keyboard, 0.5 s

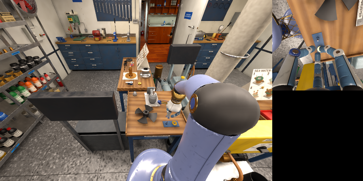R 237 562 381, 0 100 0, 69 0 73, 13, tips 0 -16 146, 12 7 146, -12 7 146. Base. Camera 683, 0 66 75, 100 0 0

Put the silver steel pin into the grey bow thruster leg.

> f24 w1 thumb 0 1 0 index -2 0 -1 middle 2 0 -1
